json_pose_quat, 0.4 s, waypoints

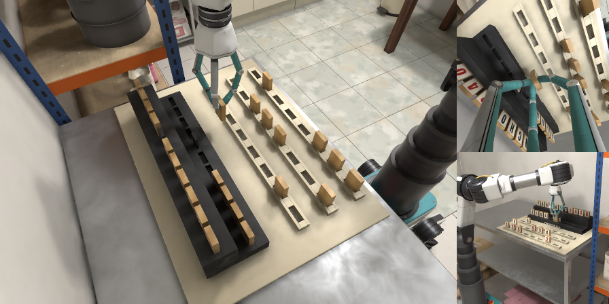R 561 -264 949, 7 1 -100, -50 87 -3, 5, tips 0 -4 199, 15 9 200, -4 3 199. Base. Camera 749 209 1457, -23 -53 -81, -89 46 -5
{"arm": {"position": [0.561, -0.264, 0.949], "rotation": [0.036, -0.258, 0.965, -0.004], "gripper": 0.005, "thumb": [0.000, -0.004, 0.199], "index": [0.015, 0.009, 0.200], "middle": [-0.004, 0.003, 0.199]}, "base": [0.000, 0.000, 0.000]}

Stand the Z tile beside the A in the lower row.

{"arm": {"position": [0.634, -0.165, 0.937], "rotation": [0.041, -0.261, 0.964, -0.002], "gripper": 0.006, "thumb": [0.000, 0.009, 0.193], "index": [-0.005, -0.004, 0.192], "middle": [0.012, -0.007, 0.192]}}
